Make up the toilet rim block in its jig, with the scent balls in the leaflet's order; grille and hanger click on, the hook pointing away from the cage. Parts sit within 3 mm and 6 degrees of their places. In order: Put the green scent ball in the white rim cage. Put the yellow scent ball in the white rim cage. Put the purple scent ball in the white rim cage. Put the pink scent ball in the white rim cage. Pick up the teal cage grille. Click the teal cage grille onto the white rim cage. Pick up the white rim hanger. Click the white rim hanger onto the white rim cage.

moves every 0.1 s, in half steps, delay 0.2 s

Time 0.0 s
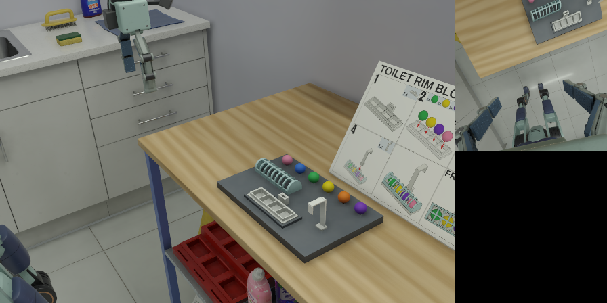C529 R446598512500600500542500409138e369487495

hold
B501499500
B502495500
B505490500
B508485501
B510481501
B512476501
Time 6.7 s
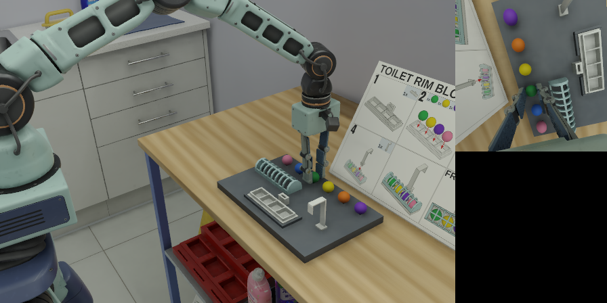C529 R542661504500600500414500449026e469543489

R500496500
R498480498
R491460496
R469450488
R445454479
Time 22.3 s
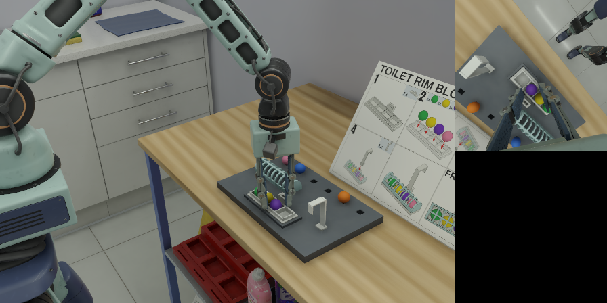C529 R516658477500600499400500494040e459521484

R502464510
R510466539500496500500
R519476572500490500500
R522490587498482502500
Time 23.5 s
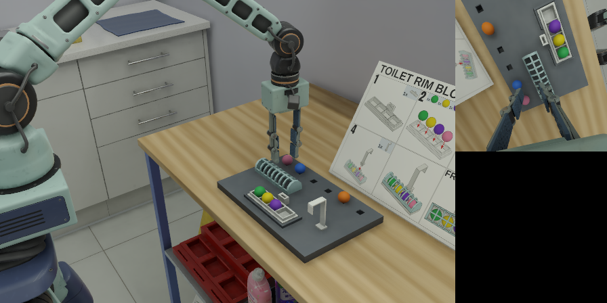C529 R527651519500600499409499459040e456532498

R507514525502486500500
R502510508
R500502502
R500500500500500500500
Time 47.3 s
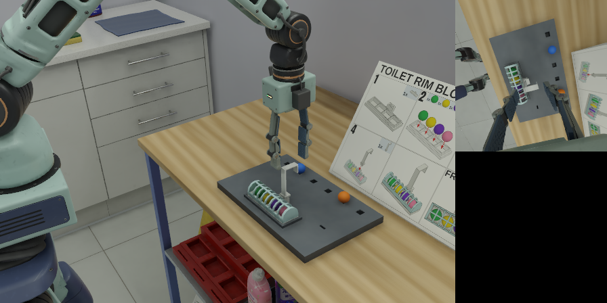C529 R525634486501600501587499550062e461510452

R500450500
R498464498
R500482500
hold
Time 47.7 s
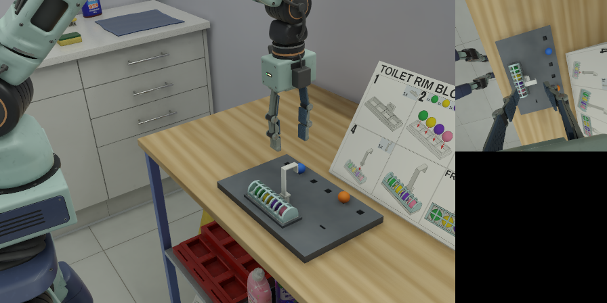C529 R525623486501600501587499550062e457506451

hold
hold
hold
hold
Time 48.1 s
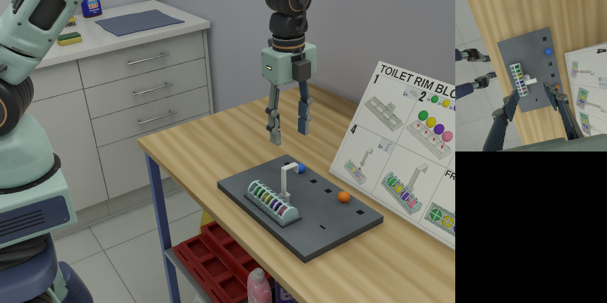C529 R525621486500600501587499550062e457506451

hold
hold
hold
hold
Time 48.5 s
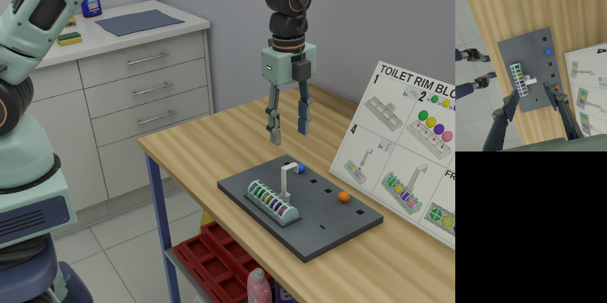C529 R525622486500600501587499550062e457506451

hold
hold
hold
hold
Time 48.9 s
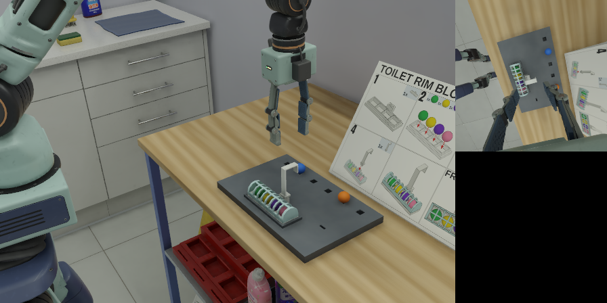C529 R525622486500600501587499550062e457506451

done
